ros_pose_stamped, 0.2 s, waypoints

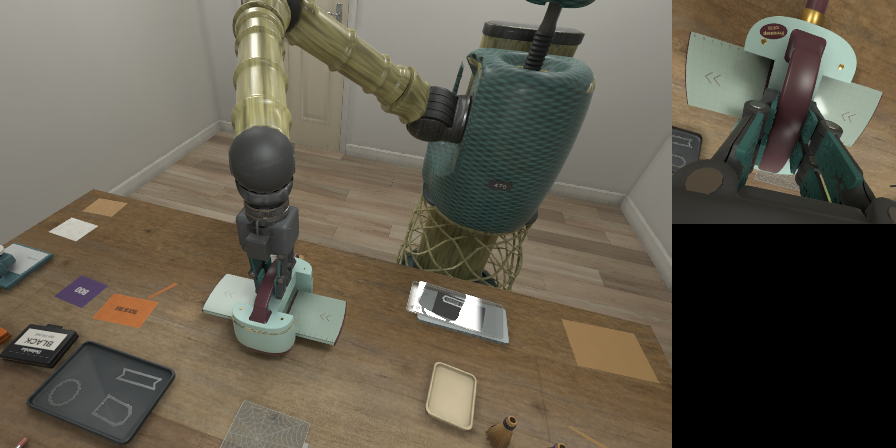R 748 -421 917, 0 0 -100, -5 100 0, 22. Camera 1115 -222 1370, -76 -19 -62, -29 96 5
pose: {position: {x: 0.7476, y: -0.4205, z: 0.9165}, orientation: {x: 0.026, y: -1.000, z: 0.000, w: 0.002}}
gripper: {position: 0.0219}

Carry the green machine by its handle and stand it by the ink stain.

pose: {position: {x: 0.7464, y: -0.4204, z: 0.9293}, orientation: {x: 0.033, y: -0.999, z: 0.003, w: 0.000}}
gripper: {position: 0.0002}
